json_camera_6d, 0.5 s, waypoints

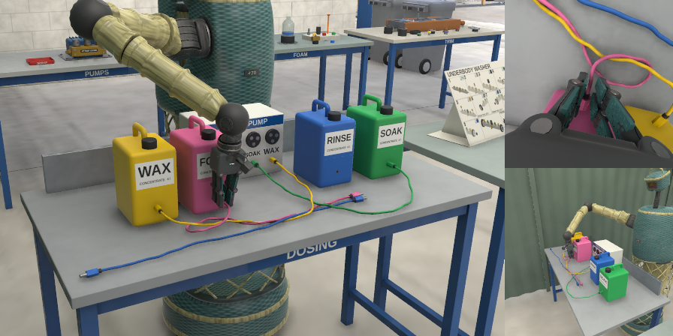R -81 81 1640, -13 89 44, -86 12 -49, 16. Base. Camera 719, 1 -94 -35
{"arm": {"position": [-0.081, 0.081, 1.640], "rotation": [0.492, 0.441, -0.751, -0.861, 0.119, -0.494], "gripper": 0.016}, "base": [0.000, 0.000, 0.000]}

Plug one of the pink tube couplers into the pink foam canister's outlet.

{"arm": {"position": [-0.087, 0.081, 1.646], "rotation": [0.518, 0.458, -0.723, -0.855, 0.253, -0.452], "gripper": 0.000}, "base": [0.000, 0.000, 0.002]}
